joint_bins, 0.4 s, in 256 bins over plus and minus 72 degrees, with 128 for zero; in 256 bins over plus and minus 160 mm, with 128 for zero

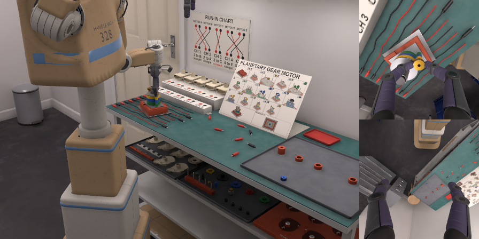R joints 154 -8 -141 68 -75 79 54, 385 -140 639, 0 0 -100, 0 100 0, 126, tips 0 -74 146, 0 74 147. L joints -7 11 44 94 65 -105 -14, 131 565 120, 0 0 -100, 6 -100 0, 21, tips 0 19 146, 0 -18 146. Torso joints 711. Base. Camera 520 -1330 809, -13 91 -40, 99 14 -1

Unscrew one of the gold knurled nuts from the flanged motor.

128 128 128 128 128 128 128 255 128 128 128 128 128 128 129 126 132 129 118 129 95 57 128 136 130 128 118 131 128 128 128 128
